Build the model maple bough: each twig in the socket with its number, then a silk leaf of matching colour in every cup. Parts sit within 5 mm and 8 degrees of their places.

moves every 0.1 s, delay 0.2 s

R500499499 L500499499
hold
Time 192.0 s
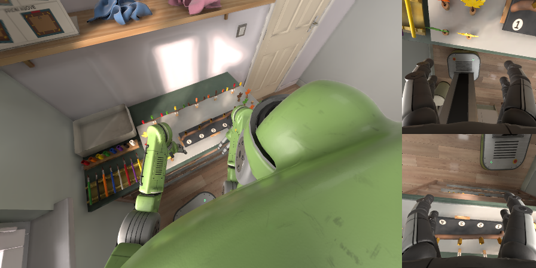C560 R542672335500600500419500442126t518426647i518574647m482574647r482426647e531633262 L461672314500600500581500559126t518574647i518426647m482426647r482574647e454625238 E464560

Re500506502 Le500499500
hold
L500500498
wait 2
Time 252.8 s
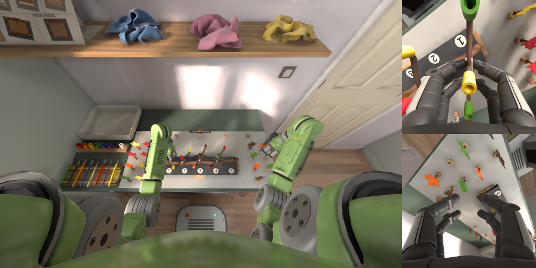C557 R588664332483598513441500419034t519475646i518525647m482525646r482475646e560627262 L451689332493600496415496553009t519512646i518487646m482493646r482505646e451632257 E500557

L499505498500499500500t500502499i500498499m500498499r500502499
L499508497500496499500t500509500i500491500m500489500r500512500
L498509496500493498500t500514500i500486501m500484501r500517501
L497510495500489498500t500511501i500490501
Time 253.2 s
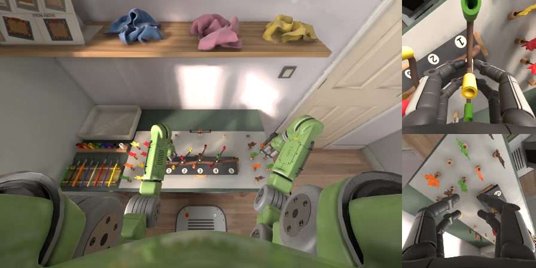C557 R588664332483598513441500419034t519475646i518525647m482525646r482475646e559626261 L451690331493600496415497552013t519514646i518485645m482491645r482508645e451633257 E500557

L496510494500488498500t500504501i500496501m500491501r500510501
L497509495500489498500
L498507496500492499500t500499500
L499506498m500499500
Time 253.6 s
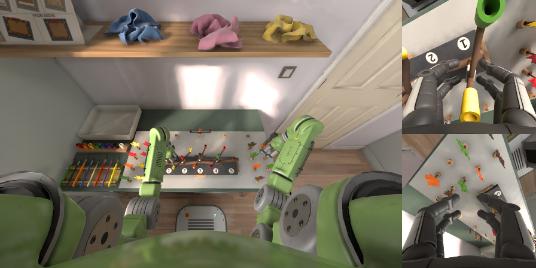C557 R588664332483598513441500419034t519475646i518525647m482525646r482475646e559627261 L450695329497600495408499539035t519526647i518474647m482477646r482524647e450634255 E500557

L498507499
L498509499
L498512498
L498514497
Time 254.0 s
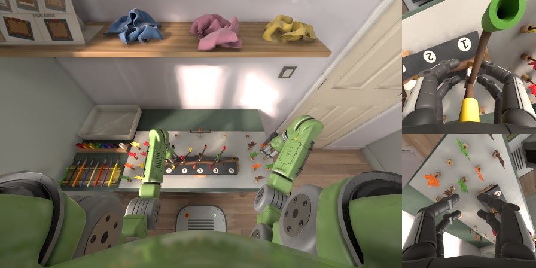C557 R588664332483598513441500419034t519475646i518525647m482525646r482475646e559627262 L449696330498600495406500534034t519525647i518475647m482475646r482525647e450635255 E500557

L498515496
L499516496
L499516496
L499516495
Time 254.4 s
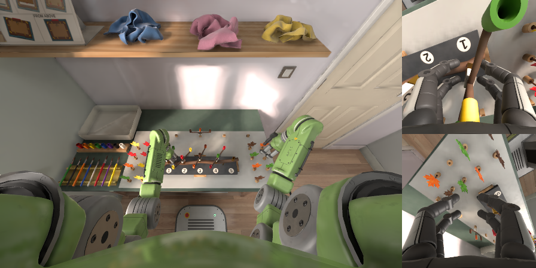C557 R588665332483598513441500419034t519475646i518525647m482525646r482475646e559627262 L449699330498600495406499534034t519525647i518475647m482475646r482525647e450636256 E500557

L499518494
L499519493
hold
hold
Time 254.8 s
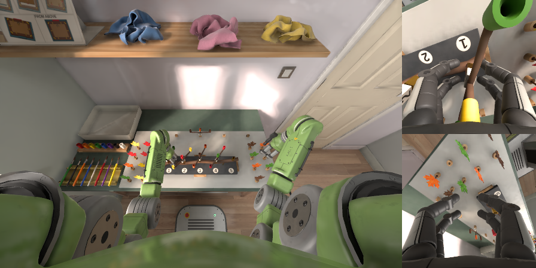C557 R588665332483598513441500419034t519475646i518525647m482525646r482475646e559627263 L449700331498600497406499534034t519525647i518475647m482475646r482525647e449637257 E500557

hold
L497514494
L497509495499500500500
L498504497
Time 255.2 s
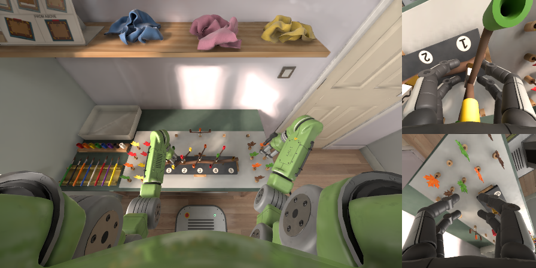C557 R588665332483598513441500419034t519475646i518525647m482525646r482475646e559627263 L449700331498600497406499534034t519525647i518475647m482475646r482525647e449637257 E500557

L499498498500500500500
L499491498
L500483498
L500471498
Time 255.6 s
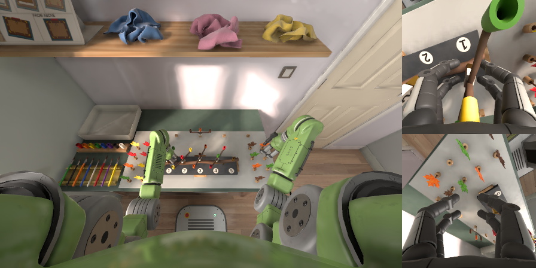C557 R588664332483598513441500419034t519475646i518525647m482525646r482475646e560626261 L449699329498600496406499534034t519525647i518475647m482475646r482525647e450636255 E500557

L500461498
L500451499501502499500
L501447501501504499500
L507452507501507499500
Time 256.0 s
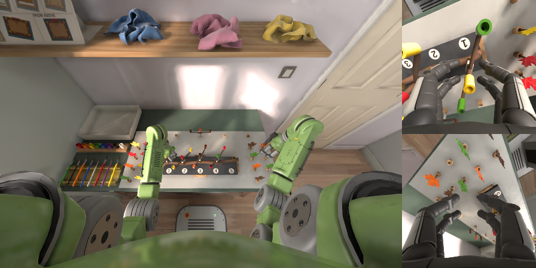C557 R588664332483598513441500419034t519475646i518525647m482525646r482475646e559626262 L449686329498600497406499534034t519525647i518475647m482475646r482525647e450634254 E500557

L515461515501510499500
L525472525501513498500
L533479533502516498500
L536486536504518498500
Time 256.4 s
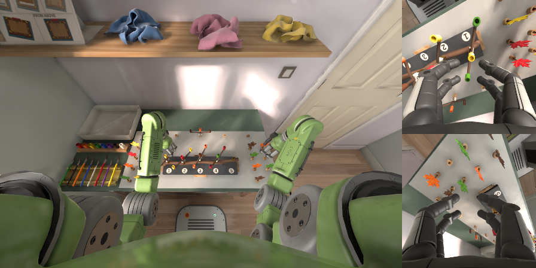C557 R588664332483598513441500419034t519475646i518525647m482525646r482475646e560626262 L453668334499600499411500545034t519525647i518475647m482475646r482525647e450626258 E500557

L536490536505519497500
L535494534505520497500
L533495533505519498500
L532497532505519498500
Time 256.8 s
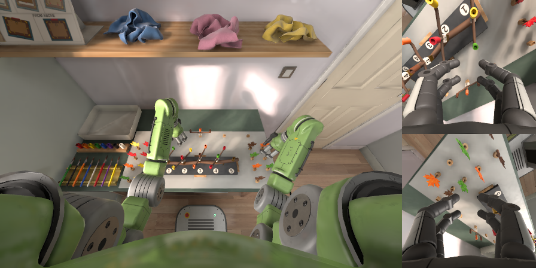C557 R588664331483598513441500419034t519475646i518525647m482525646r482475646e559626261 L468662348502600503425500566034t519525647i518475647m482475646r482525647e454622271 E500557

L532499532506519498500e512491525
L532501532506519498500e513491524
L532503532506519499500
L532507532507519499500
